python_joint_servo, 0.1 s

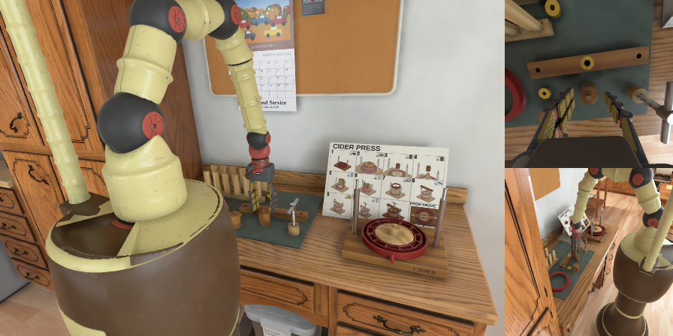R joints -3 33 43 88 1 16 -2, 536 27 88, 0 0 -100, 6 -100 0, 64. Torso joints 415. Base. Camera -343 -541 699, 76 52 -39, 53 -84 -9
arm.servo_j([-0.048, 0.584, 0.754, 1.529, 0.021, 0.275, -0.028])
arm.gripper.move(0.064)
torso.move(0.415)
base.move(0.000, 0.000, 0.000)

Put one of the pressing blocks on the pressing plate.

arm.servo_j([-0.049, 0.635, 0.764, 1.494, 0.019, 0.245, -0.027])
